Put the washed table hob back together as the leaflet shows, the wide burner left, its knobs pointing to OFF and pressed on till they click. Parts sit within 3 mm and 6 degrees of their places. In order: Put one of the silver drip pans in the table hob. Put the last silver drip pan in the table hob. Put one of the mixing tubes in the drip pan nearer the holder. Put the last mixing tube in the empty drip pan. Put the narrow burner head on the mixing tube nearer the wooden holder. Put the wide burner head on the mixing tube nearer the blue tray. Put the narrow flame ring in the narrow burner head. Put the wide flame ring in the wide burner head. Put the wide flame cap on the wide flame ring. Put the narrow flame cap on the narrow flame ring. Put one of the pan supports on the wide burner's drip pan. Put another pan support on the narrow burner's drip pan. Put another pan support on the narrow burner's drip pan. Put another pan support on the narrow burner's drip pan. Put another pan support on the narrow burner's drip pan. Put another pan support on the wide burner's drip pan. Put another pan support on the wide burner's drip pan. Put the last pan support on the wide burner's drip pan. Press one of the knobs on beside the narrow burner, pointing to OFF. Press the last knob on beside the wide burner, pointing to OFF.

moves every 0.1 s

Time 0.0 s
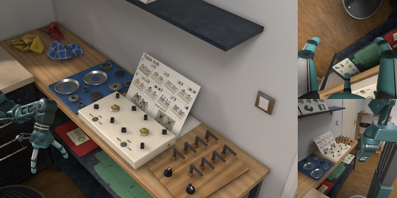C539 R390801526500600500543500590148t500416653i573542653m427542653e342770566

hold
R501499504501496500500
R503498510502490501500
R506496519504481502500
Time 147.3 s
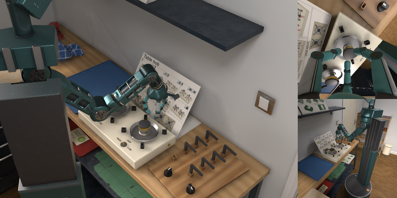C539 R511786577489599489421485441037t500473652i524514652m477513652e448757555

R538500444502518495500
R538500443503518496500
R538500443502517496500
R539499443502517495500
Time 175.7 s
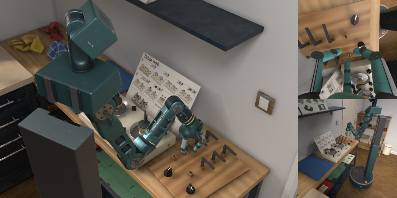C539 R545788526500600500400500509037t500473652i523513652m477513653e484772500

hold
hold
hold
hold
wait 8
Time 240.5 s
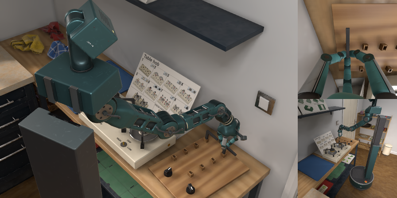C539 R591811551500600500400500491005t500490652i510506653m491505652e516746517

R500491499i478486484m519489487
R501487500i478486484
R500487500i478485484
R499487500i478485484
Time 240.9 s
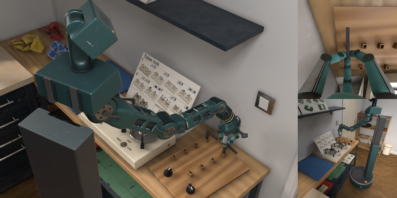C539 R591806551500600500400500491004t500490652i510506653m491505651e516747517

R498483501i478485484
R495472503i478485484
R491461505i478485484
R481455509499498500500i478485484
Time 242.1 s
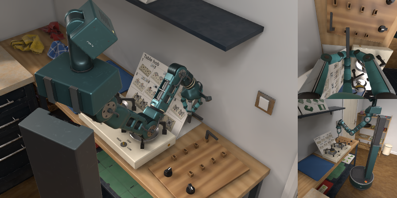C539 R546775572502600499404502471004t500490652i510506653m491505651e496756526

R439500530499490500500t501518490i478484484
R440500529498490500500t501518489i478484484
R441500529499489500500t501518489i478484484
R441500529499489500500t501518489i478484483
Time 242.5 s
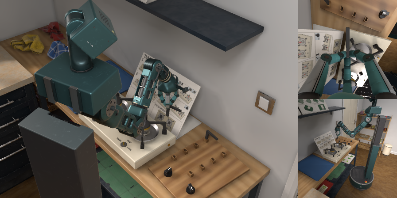C539 R522775584503600498410502457004t500490652i510506653m491505651e483759531

R441500529499489500500t501518490i478484484
R441499529500489500500t501518490i478484484
R441499528500489500500t501518490i478484484
R441499528500489500500t501518490i478484484
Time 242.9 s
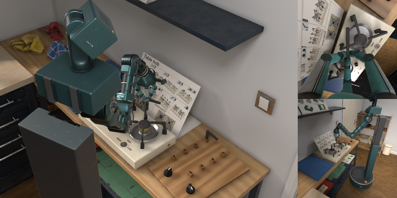C539 R500775595504600497417502445004t500490652i510506653m491505651e471759536

R441500529500489500500t501518490i479483484
R440500529500489500500t501518489i479483483
R440500529500489499500t501518489i479483483
R440501529500490499500t501518490i479483484
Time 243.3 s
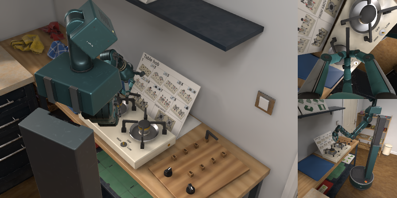C539 R472775608506600498428503431004t500490652i510506653m491505651e459755541

R440502529500490500500t501518490i479483484m517490489
R441505528500490500500t501518490i479483484
R443508527501491500500t501518490i479483484
R447512525501492500500t501518490i479483484
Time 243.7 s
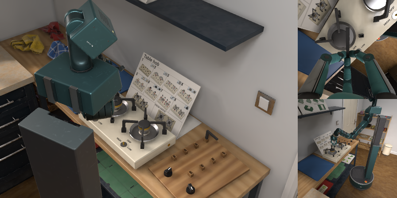C539 R448778619507600498438503422004t500490652i510506653m491505651e447748547

R454516523501493500500t501518489i479483484
R464520518501495500500t501518489i479483484
R476522512501497500500t501518489i479483483
R487521506t501518489i479483483
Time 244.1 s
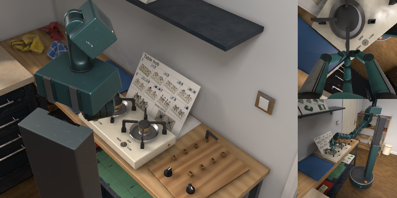C539 R434785626508600499443503418004t500490652i510506653m491505651e439742550

R495518503501499501500t501518489i479483483
R500510501t501518489i479483483
Rt501518489i479483483
Rt501518490i479483484
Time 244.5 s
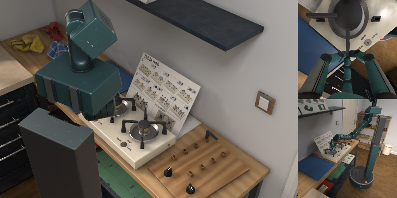C539 R433790626507600499444504418004t500490652i510506653m491505651e439743550

Rt501518490i479483484
Rt501518490i479483484
Rt501518489i479482483
R500500500t501518489i479482483m516491490
R499504500499501499500t501518489i479482483
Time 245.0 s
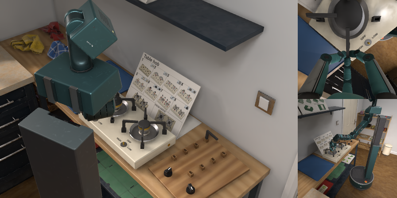C539 R433791626507600499443504418004t500490652i510506653m491505652e439743550

R498507499497501498500t501518490i479482484
R498509499t501518490i479482484
R499508500t501518490i479482484
R500506500t501518489i479482483
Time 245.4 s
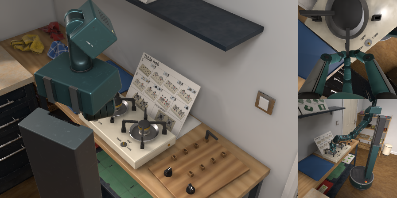C539 R432794626509600497443502418004t500490652i510506653m491505652e438741551

Rt501519489i478482483
Rt501519489i478482483
Rt501518489i479482483
Rt501518489i479482483
R500500500t501518489i479482483
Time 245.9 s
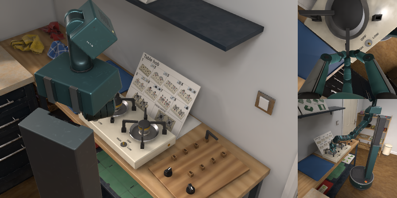C539 R433794626509600497443502418004t500490652i510506653m491505652e438741551

R500502500t501518489i479482483
R500506500t501518489i479482483
R501509499t501518489i479482483
R500509500t501518489i479482483m515491491
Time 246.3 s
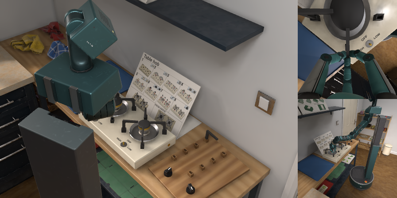C539 R433797626509600497443502418004t500490652i510506653m491505652e438741551

R500506500t502518489i479482483
R500503500t502518489i479482483
Rt502518489i479482483
Rt502518489i479482483
Rt502518489i479482483
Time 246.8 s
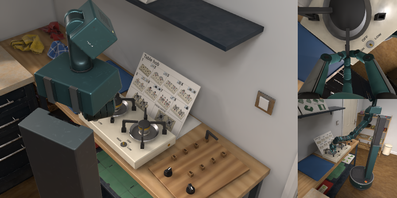C539 R433799626509600497443502418004t500491652i510506653m491505652e438741551

Rt502518489i479482483
Rt502518489i479482483
Rt501510495i489490493m508496496
R500499500t500499500i499500500m501500500
Ri501500500m499500500
R500499500t500499500i501501500m499501500
R500498500t500499499i501501499m498501499
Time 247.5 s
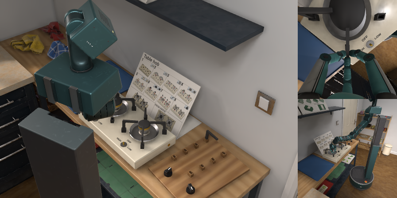C539 R433798626509600497443502418009t500488653i512507654m490506652e438741551

Rt500498499i502501499m497502499
R501493500t500491499i507504499m492504500
R503483499t500486500i511507499m488507501
R512478495500502500500
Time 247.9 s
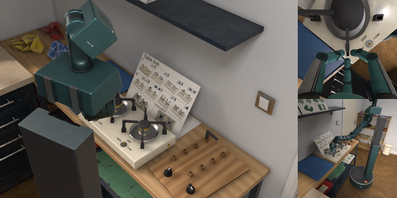C539 R433795626509600497443502418023t500480652i517510652m484509652e438741551

R524480491500504500500i506503500
R539485486500507500500
R551491481500509501500
R560496478500510501500
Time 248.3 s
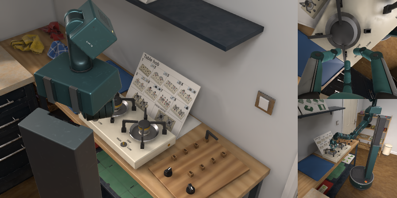C539 R447788621508600497436503423037t500473652i523513652m477513652e446748547

R563499477499511501500
R563500477499511501500
R563500477500511501500
R563500477501512501500
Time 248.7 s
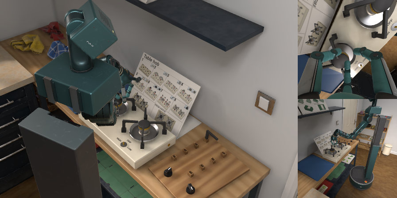C539 R474788611505600496425501434037t500473652i523513652m477513652e458755541

R563500477500512500500
R563500477500512500500
R563500477501512501500
R563500477501512501500
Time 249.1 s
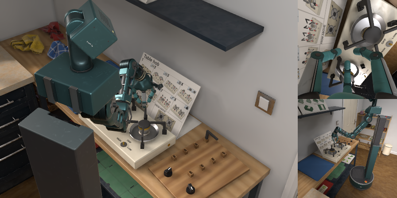C539 R497788603503600496415501447037t500473652i523513652m477513652e471758537

R562500477501512500500
R562500477501512500500
R562500477501512500500
R563501477501512500500
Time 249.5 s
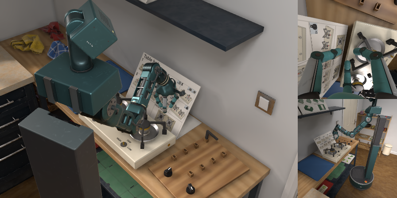C539 R526788593501600498407500464037t500473652i523513652m477513652e483757533

R563502477501511500500
R563504477501511500500
R562507477501511500500
R559511478501510500500
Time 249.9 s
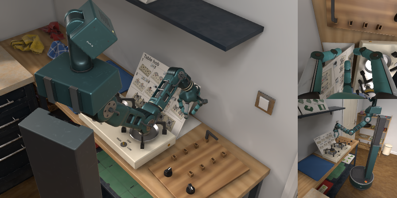C539 R552790583500600499402499480037t500473652i523513652m477513652e496753531

R554515480501509499500
R544519484501507499500
R531522489501505499500
R518522494
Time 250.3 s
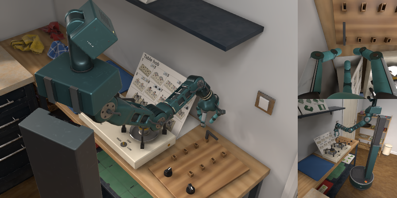C539 R571797576499600500400499490037t500473652i523513652m477513652e506747529

R508520498500501499500
R502513499
R500506500
hold
